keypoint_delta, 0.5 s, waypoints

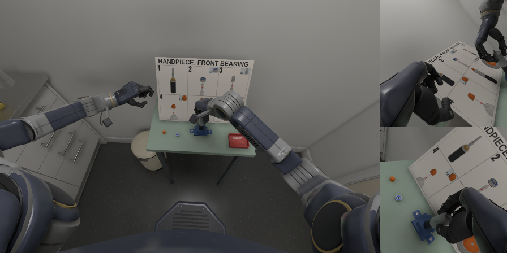R 51 578 393, 1 100 0, -45 1 89, 19, tips 12 30 124, 21 63 125, 4 64 125, -12 60 122, -28 62 109. L -174 530 467, 62 71 34, -62 71 -34, 16, tips 17 -25 106, 17 -69 108, 6 -43 75, -10 -40 66, -22 -39 59. Base. Head 3 58. Camera 692, 0 85 52, 100 0 0

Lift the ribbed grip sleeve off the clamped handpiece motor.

R503500503504500533492500466t502527490i499488495m500491497r500500500 L501500501496503498502497501t500500500m500500499r500500499l500500500 B500500500
